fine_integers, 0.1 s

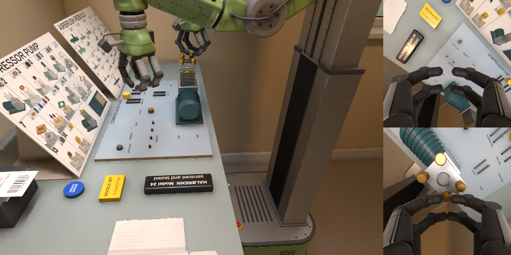R 336 -71 997, -8 -10 -99, 77 -63 0, 12, tips 19 -15 131, 18 14 130, -18 7 131, -18 -8 130. L 490 239 1007, 0 0 -100, 65 -76 0, 15, tips 19 15 131, 18 -16 131, -18 -15 130, -18 15 130. Base. Camera 389 846 1278, -4 -83 -55, -100 5 0
33585,-7050,99655,27881,13179,-1749,1225,1889,-1462,13108,1842,1363,13038,-1842,660,13072,-1842,-778,13038,49021,23865,100697,-29477,-10846,-9,1488,1860,1538,13084,1842,-1550,13080,-1842,-1528,13045,-1842,1485,13034,0,0,0

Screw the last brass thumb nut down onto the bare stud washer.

33339,-6714,99660,29312,9977,-1854,851,1889,-1162,12958,1842,1066,12891,-1842,469,12874,-1842,-632,12890,49055,23865,100682,-29478,-10845,-4,1488,1859,1521,13072,1842,-1561,13096,-1842,-1453,13043,-1842,1509,13047,3,-2,0
